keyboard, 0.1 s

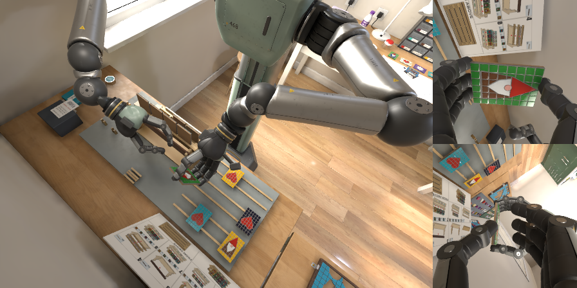R -95 557 311, 79 51 -35, 60 -49 63, 17, tips 0 -19 145, 23 17 146, 0 17 146, -23 17 146. L -18 574 224, -57 60 -55, -53 -79 -31, 83, tips 0 52 145, 23 -48 147, 0 -48 146, -23 -48 147. Base. Camera 1742, 9 86 50, 99 -11 0

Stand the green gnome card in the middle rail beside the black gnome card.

R> d1 r3 s17 i2 q1 l2 x1 L> x14
